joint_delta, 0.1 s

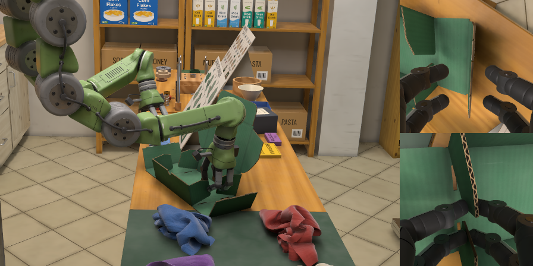R joints 5 -1 45 54 151 123 43, 523 -178 885, -1 24 -97, -2 97 24, 0, tips 18 -4 142, 18 10 144, -18 8 143, -18 -6 142. L joints 12 5 21 86 151 147 34, 497 165 939, 4 -47 -88, -6 88 -47, 37, tips 18 26 147, 18 -26 147, -18 -27 147, -18 27 147. Torso joints 803. Base. Camera -272 -1541 1592, 45 83 -33, 88 -47 3

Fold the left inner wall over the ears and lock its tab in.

R500502496498503497502500t500505498i500490495m500485493r500513494 L492508475496533452533501t500500500i500500500m500499500r500501500 B500500500
